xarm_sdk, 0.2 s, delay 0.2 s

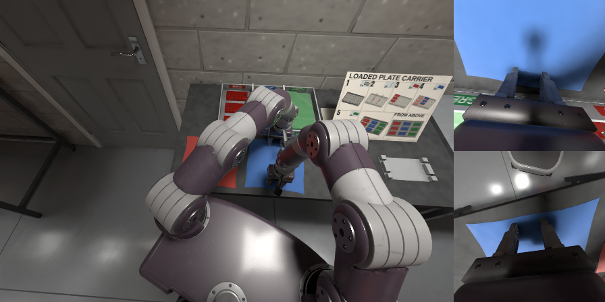R 377 5 14, 0 0 -100, -36 93 0, 46. L 563 77 14, 0 0 -100, -36 93 0, 46. Base. Camera 2 32 819, 44 24 -86, 48 -88 0
right.set_servo_cartesian([376.8, 4.8, 13.6, 179.9, 0.2, -159.0])
right.set_gripper_position(418)
left.set_servo_cartesian([563.2, 77.4, 13.6, 179.8, 0.1, -159.0])
left.set_gripper_position(414)
base.move(0.0, 0.0, 0.0)

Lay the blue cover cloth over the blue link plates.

right.set_servo_cartesian([376.5, 4.6, 10.9, 179.9, 0.2, -159.0])
right.set_gripper_position(289)
left.set_servo_cartesian([564.1, 77.6, 11.7, 179.9, 0.1, -159.0])
left.set_gripper_position(378)
base.move(-0.1, 0.0, 0.0)
